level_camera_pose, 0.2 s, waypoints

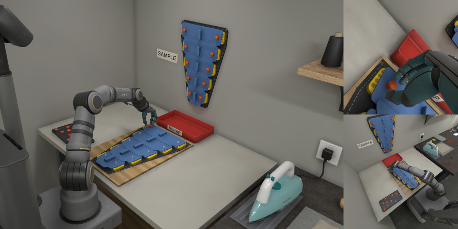R -87 760 1430, 0 100 0, 70 0 71, 23, tips 13 21 105, 18 57 105, 3 56 106. Base. Camera 809, 2 44 90, 100 -4 0
R478690607500600500570500571023t500500500i500500500m500500500 B500500500

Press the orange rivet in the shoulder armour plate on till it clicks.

R476690605500600500570500571025i500501500m500502500
